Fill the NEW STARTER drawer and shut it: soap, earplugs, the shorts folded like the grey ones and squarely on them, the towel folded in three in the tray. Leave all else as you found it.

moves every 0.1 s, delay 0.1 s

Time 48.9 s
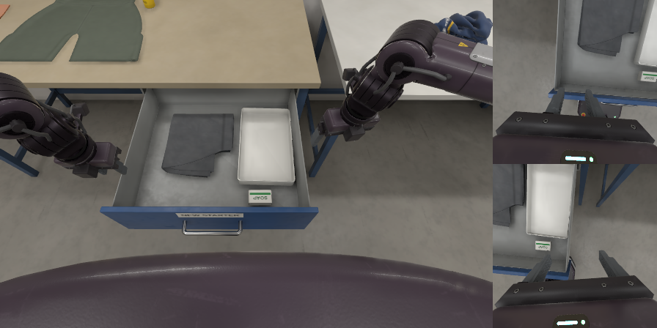C561 R559630342496598517598501518096e617548284 L417635321500598518600500501040e379522261 E500560

hold
hold
B501501500
B503505500
B505511500
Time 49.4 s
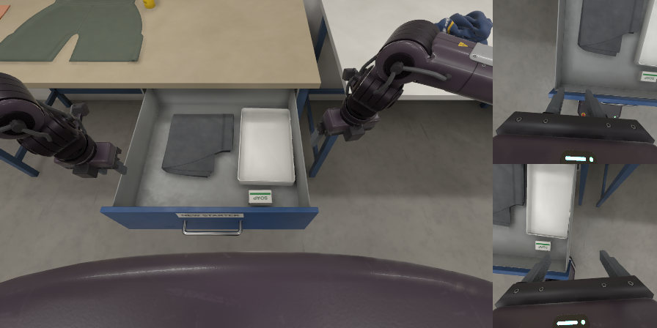C561 R559630342496598517598500518096e617548284 L417635321500598518600500501040e379522261 E500560

B507517500
B510522500
B512527500
B515532500
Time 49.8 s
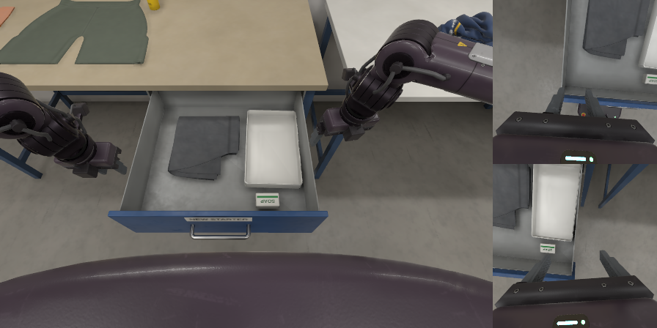C561 R558630342496598517598501518096e618548284 L416635321500598518600500501040e380522261 E500560

B517537500
B519542500
B520546501
B522550501
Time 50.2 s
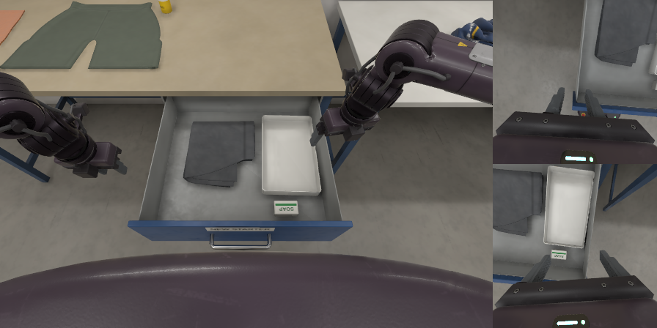C561 R558630342496598517598501518096e619548283 L416635321499598518600500501040e381522260 E500560

R499499499 B524553500
B525556500
B526559500
B528561500
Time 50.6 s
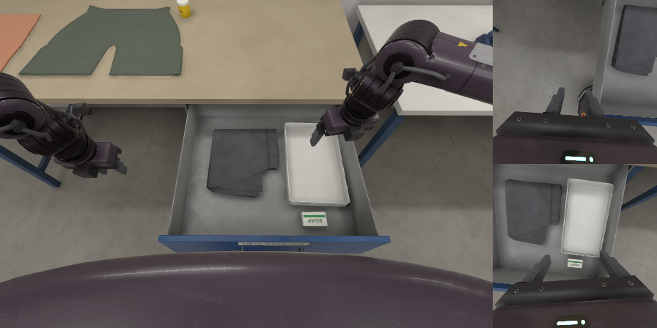C561 R559630342496598517598501518096e620548283 L417635321500598518600500501040e382522260 E500560

B529563500
B529564501
B529565501
B529565500
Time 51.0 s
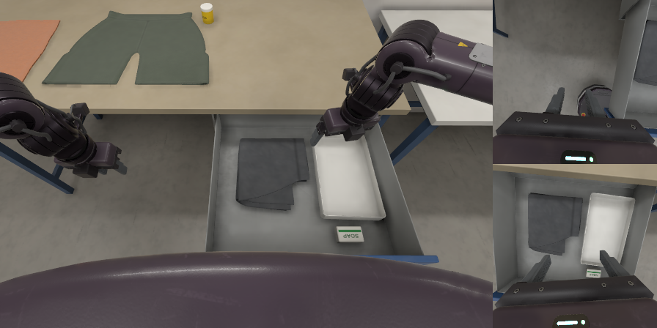C561 R559630342496598517598500518096e621548282 L417635321500598518600500501040e383522259 E500560

B529565500
B529564500
B528562501
B527560501
